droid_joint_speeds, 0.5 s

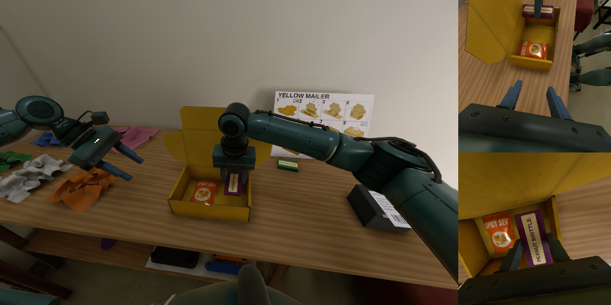R joints 85 9 -80 90 80 -98 79, 449 33 107, 10 0 -99, 1 -100 0, 50. L joints 101 85 -94 108 122 -75 -73, 407 321 162, 14 -57 -81, -99 0 -17, 50. Torso joints 295. Base. Camera 116 10 457, 80 9 -59, 11 -99 0

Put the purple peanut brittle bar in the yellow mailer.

[-0.24, -0.08, -0.17, -0.15, -0.24, 0.23, -0.04, 0.58, 0.00, 0.00, 0.00, 0.00, 0.00, 0.00, 0.00, 0.54, 0.000, 0.000, 0.000, 0.000]
